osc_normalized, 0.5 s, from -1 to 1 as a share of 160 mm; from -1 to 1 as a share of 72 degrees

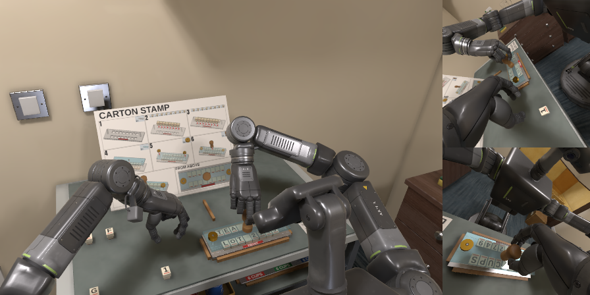R 449 -20 98, -2 0 -100, -97 25 2, 30, tips 14 24 124, 24 68 126, 7 69 126, -10 40 66, -22 39 60. L 437 202 110, 0 0 -100, -8 100 0, 33, tips 15 -23 124, 24 -71 126, 7 -71 126, -10 -41 65, -21 -39 59. Base. Camera -158 330 723, 78 -34 -52, -38 -93 4

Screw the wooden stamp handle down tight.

[0.000, -0.001, -0.003, 0.000, -0.001, -0.329, 0.74, 0.010, 0.104, -0.035, -0.008, -0.053, -0.019, -0.003, -0.058, -0.018, 0.000, -0.001, -0.025, 0.005, 0.000, -0.018, 0.002, 0.000, -0.001, 0.000, 0.000, 0.000, 0.30, 0.000, 0.000, 0.000, 0.000, 0.000, 0.000, 0.000, 0.000, 0.000, 0.000, 0.000, 0.000, 0.000, 0.000, 0.000, 0.000, 0.000, 0.000]
